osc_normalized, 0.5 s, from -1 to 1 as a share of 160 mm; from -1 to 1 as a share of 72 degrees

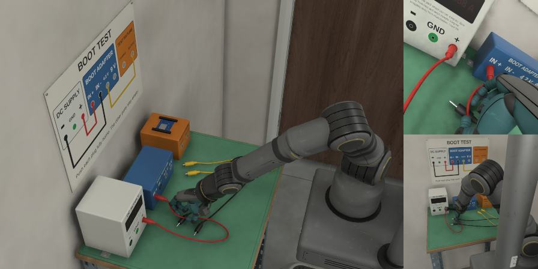R 485 195 7, 7 21 -98, 95 -30 0, 11, tips 14 23 90, 14 56 91, 6 37 62. Base. Camera 159 953 1061, 25 -70 -67, -95 -32 -1

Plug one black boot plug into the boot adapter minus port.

[0.005, -0.003, -0.022, 0.000, 0.000, 0.000, 0.97, 0.005, 0.062, -0.022, 0.007, -0.044, -0.021, -0.001, 0.000, -0.015, 0.000, 0.000, 0.000]
